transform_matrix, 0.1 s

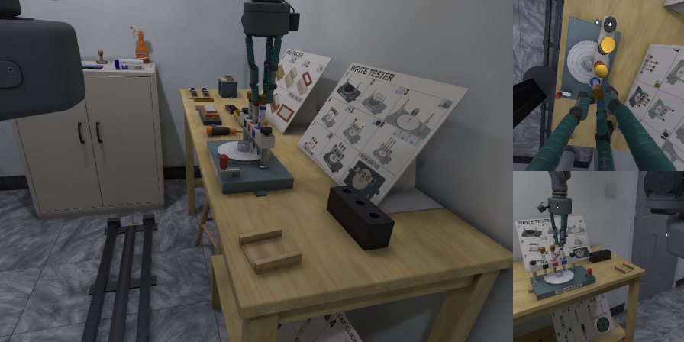R 610 -3 197, 7 1 -100, 95 30 7, 25. Base. Camera -30 -422 348, 76 50 -42, 58 -82 6
matrix: -0.302 0.950 0.074 0.610 0.953 0.302 0.009 -0.003 -0.013 0.073 -0.997 0.197; gripper: 0.025
base: 0.000 0.000 0.000

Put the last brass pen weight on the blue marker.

matrix: -0.303 0.952 0.037 0.609 0.953 0.303 0.009 -0.003 -0.002 0.038 -0.999 0.196; gripper: 0.019
